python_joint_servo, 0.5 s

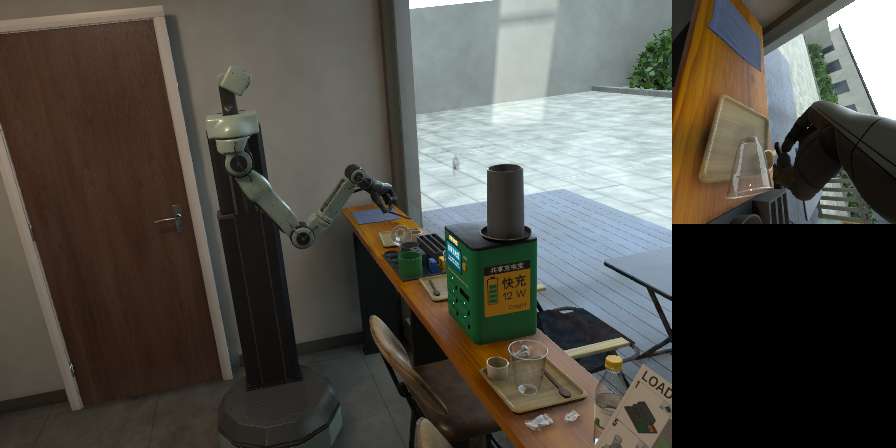R joints -91 26 113 15 -91 -51, 20 623 161, 24 40 -89, -77 63 7, 0, tips 23 44 128, 25 67 131, 8 53 78, -14 51 69. Torso joints 672. Base. Camera 2286 30 881, -94 14 -31, 18 98 -11
arm.servo_j([-1.590, 0.448, 1.964, 0.261, -1.597, -0.890])
arm.gripper.move(0.000)
arm.move_thumb(0.023, 0.044, 0.128)
arm.move_index(0.025, 0.067, 0.131)
arm.move_middle(0.008, 0.053, 0.078)
arm.move_ring(-0.014, 0.051, 0.069)
torso.move(0.672)
base.move(0.000, 0.000, 0.000)

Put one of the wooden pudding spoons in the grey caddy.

arm.servo_j([-1.428, 0.413, 2.012, 0.047, -1.581, -0.711])
arm.move_thumb(0.023, 0.047, 0.127)
arm.move_index(0.025, 0.064, 0.129)
